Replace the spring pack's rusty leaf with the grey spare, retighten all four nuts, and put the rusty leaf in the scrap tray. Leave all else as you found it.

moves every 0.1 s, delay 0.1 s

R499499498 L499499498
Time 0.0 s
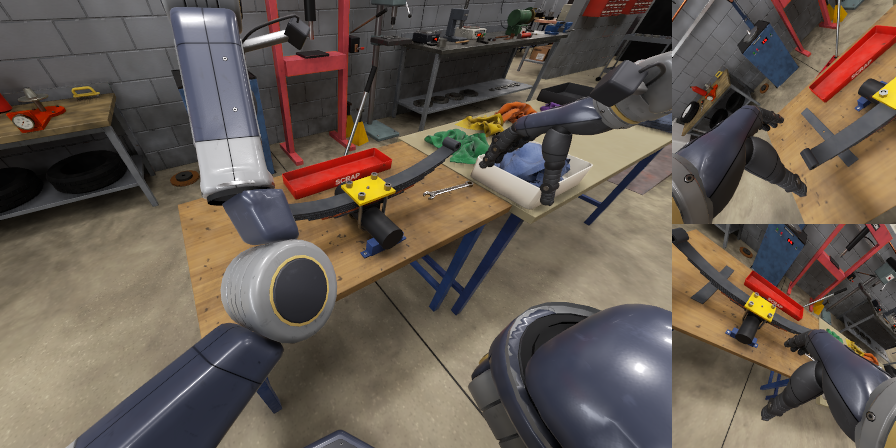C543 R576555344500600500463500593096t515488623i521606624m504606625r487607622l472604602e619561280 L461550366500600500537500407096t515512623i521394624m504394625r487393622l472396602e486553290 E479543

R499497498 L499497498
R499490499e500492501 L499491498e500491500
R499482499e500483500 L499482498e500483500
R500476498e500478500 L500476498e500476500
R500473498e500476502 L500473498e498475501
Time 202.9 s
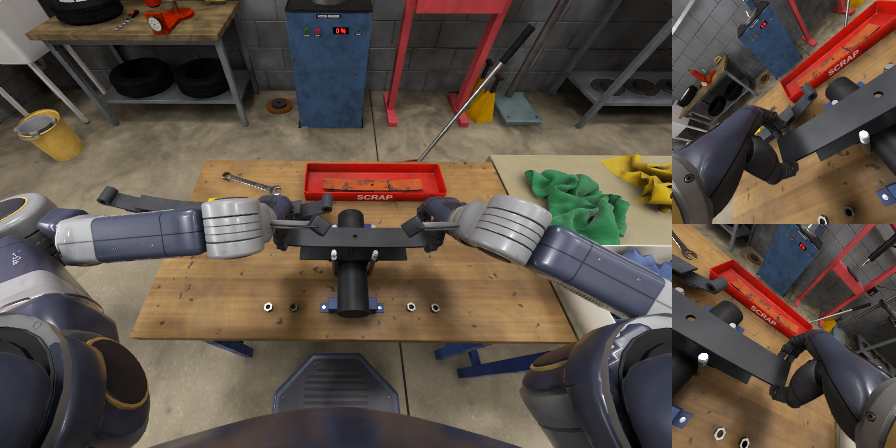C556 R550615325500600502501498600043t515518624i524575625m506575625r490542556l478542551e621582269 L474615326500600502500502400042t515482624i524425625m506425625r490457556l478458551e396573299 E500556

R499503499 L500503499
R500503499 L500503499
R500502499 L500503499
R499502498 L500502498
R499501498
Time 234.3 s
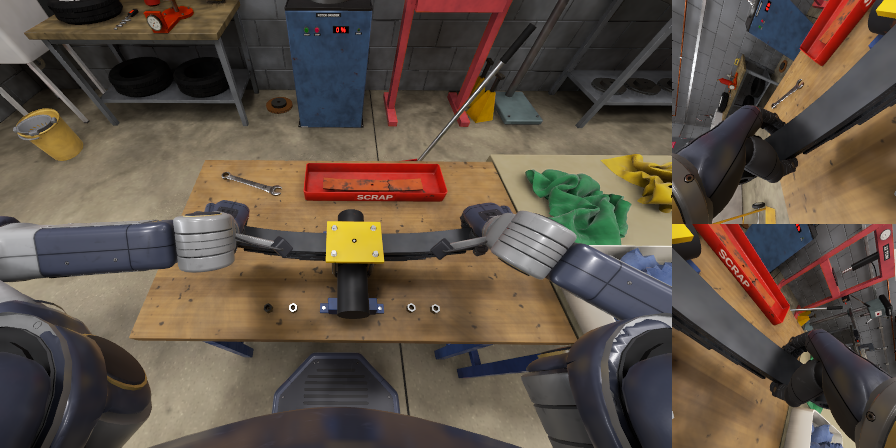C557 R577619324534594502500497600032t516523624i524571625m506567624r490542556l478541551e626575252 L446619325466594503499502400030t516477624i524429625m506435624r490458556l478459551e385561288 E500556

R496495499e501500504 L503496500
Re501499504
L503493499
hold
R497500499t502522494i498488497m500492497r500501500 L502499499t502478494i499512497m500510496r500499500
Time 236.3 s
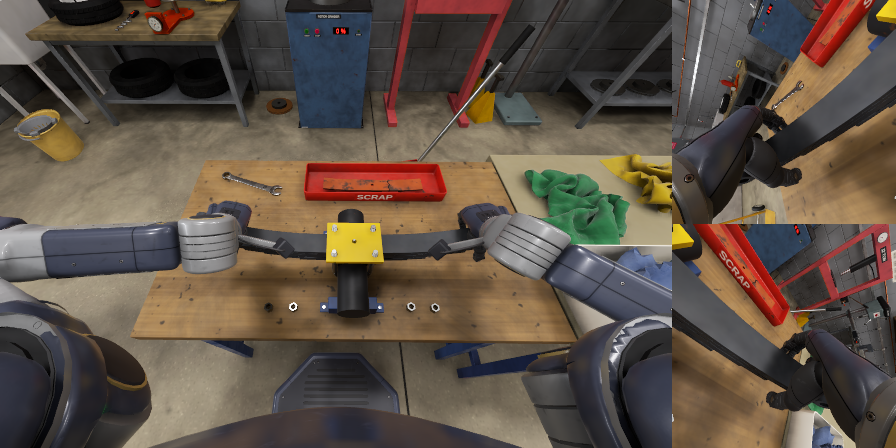C556 R577616326533594504499496600065t515507624i524586625m506587626r490540565l478540558e627573255 L447616327467594505498504400065t515493624i524413626m506413625r490460565l478460558e385560289 E500556

R501466517499493507500e503484500 L499466517499507493500
R501475515498490509500l501499501 L498476515498509490500l500501501
R502486507497488511500 L497487508497512488500
R502493498497488513500 L497493498496513488500
R502495490497488513500 L497495490496512488500
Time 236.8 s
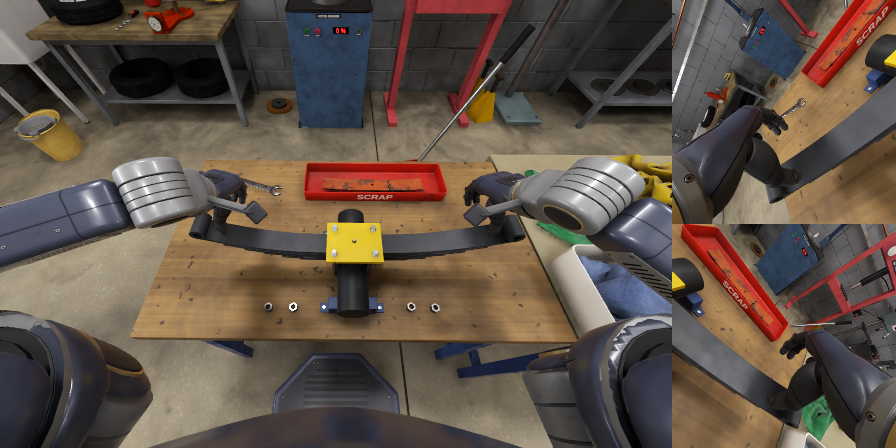C556 R577604332517598504483499598065t515507624i524586625m506587626r490540566l479539560e628570248 L447604333483599504481501402065t515493624i524413626m506413625r490460566l478461560e377559271 E500556

R502496484496489511500 L498496485496511489500
R501497482496490510500 L498497483497510490500
R501498489498494506500 L499498488498506494500
R500499495 L500499495499502498500
hold
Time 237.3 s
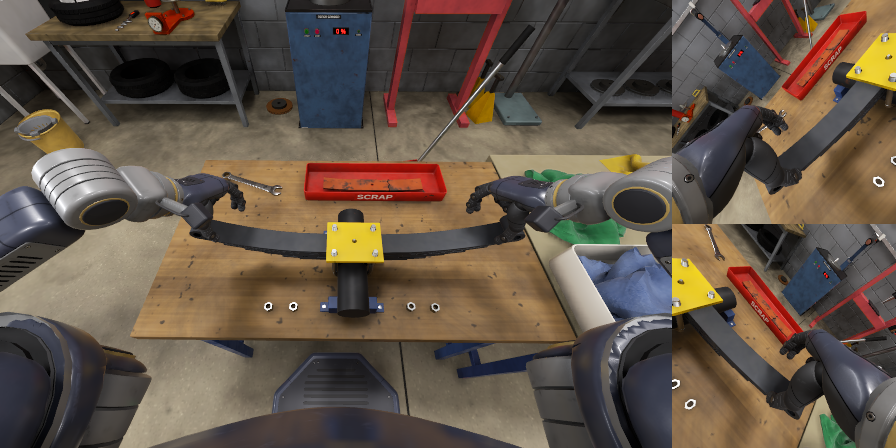C556 R577602326500600501467500594065t515507624i524586625m506587626r490540566l479539560e626574238 L447602327500600500465500406065t515493624i524413626m506413625r490460566l478461560e375564256 E500556

hold
R500499499500499500500
hold
hold
hold
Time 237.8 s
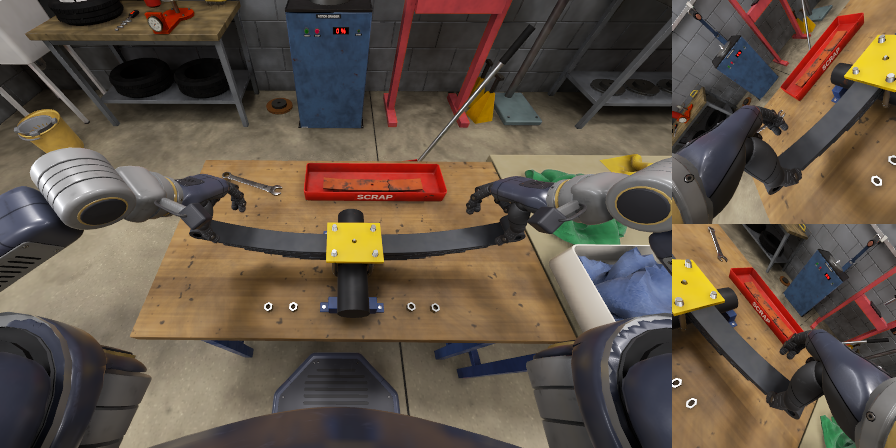C556 R577602325500600500466500594065t515507624i524586625m506587626r490540566l479539560e626574238 L447602327500600500465500406065t515493624i524413626m506413625r490460566l478461560e375564256 E500556

hold
R499500499 L499500499
hold
R499500499 L499500499
Le500497500
hold
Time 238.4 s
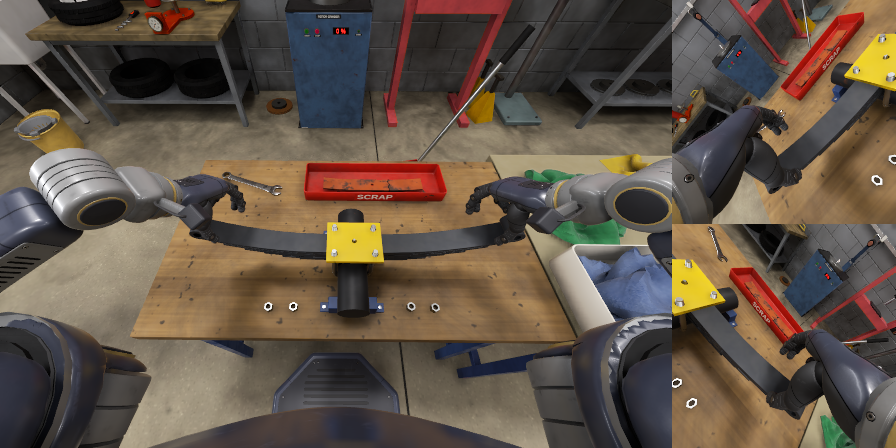C556 R577603325500600500466500594065t515507624i524586625m506587626r490540566l479539560e626574238 L446603327500600500465500406065t515493624i524413626m506413625r490460566l478461560e374564256 E500556

hold
Rt500499500i500501500m500499499
Rt500495501i498506501m499488496
Rt500488500i495513500m499466479
Rt500484499i494516499m499461462
Rt500486498i494513498m500471459
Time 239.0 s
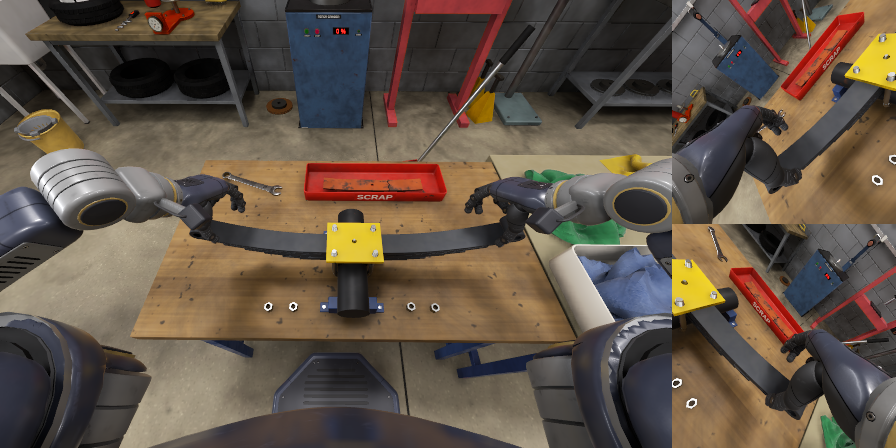C556 R577603325500600500466500594065t515499625i521596626m506563614r490540566l479539560e626574238 L446603327500600500465500406065t515493624i524413626m506413625r490460566l478461560e374564256 E500556

Ri498507498m500489473
Ri497502499m501497486
Rm501500493
Rt500499500
hold
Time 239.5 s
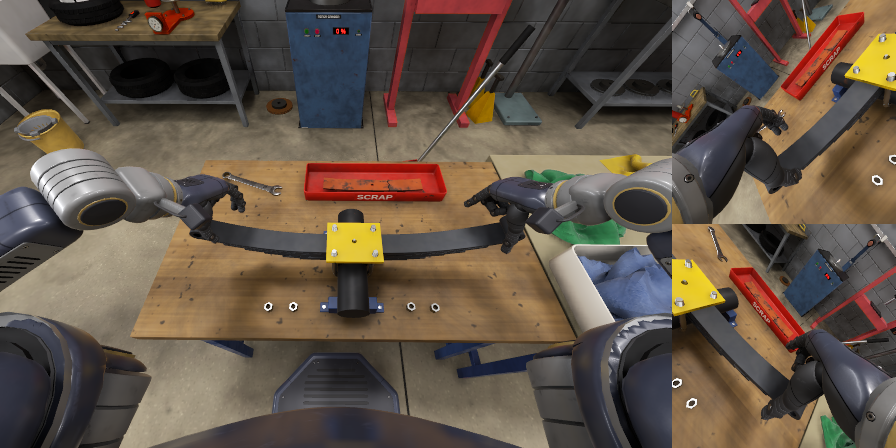C556 R577603325500600500466500594071t515488623i515605624m506544575r490540566l479539560e626574238 L446603327500600500465500406065t515493624i524413626m506413625r490460566l478461560e374564256 E500556

hold
Lt500502501i499497501m499507498
Lt500508501i496490500m499526487
Lt500515500i494485499m499538469
Lt500516498i494485497m500534457
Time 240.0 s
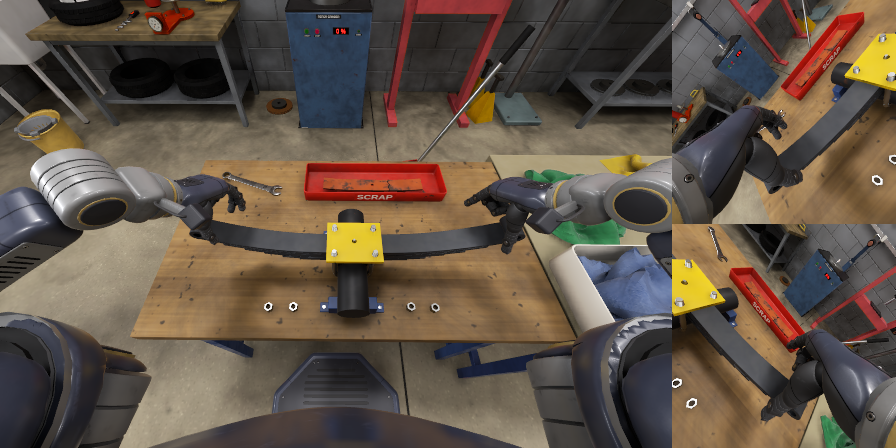C556 R577603325500600500466500594072t515488623i515605624m506544574r490540566l479539560e626574238 L446603327500600500465500406064t515498625i521407626m505431618r490460566l478461560e374564256 E500556

Li495491498m501518466
hold
Lm501502493
Lm500500495
hold
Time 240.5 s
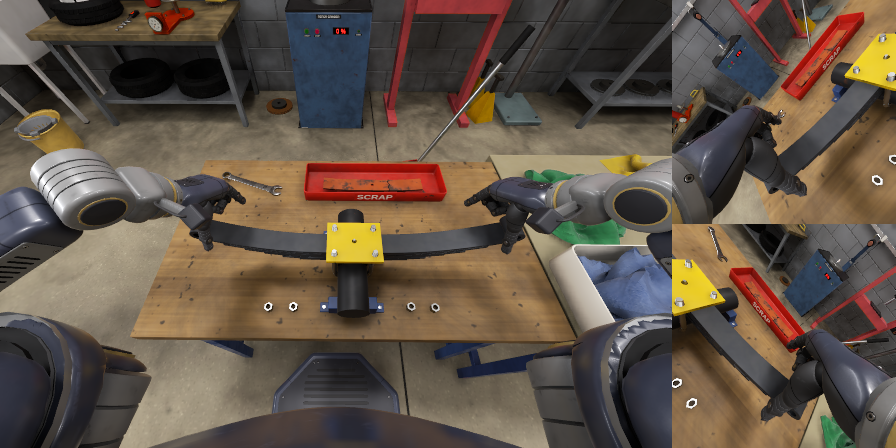C556 R577603325500600500466500594072t515488623i515605624m506544574r490540566l479539560e626574238 L446603327500600500465500406071t515512623i515394624m506457576r490460566l478461560e374564256 E500556

Rt500502501i500498501 Lt500494502i500502501
R496501498500496500500t500511501i500489501 L504502497500505500500t500484502i500510502
R491504496500489500500t500511501i500488501 L509504495500511500500t500484501i500511501
R488506495500485500500t500513500i500487500 L512506495500515500500i500513501
R486506495500484500500t500512500i500488500e500504504 L513507494500517500500t500492499i500511499
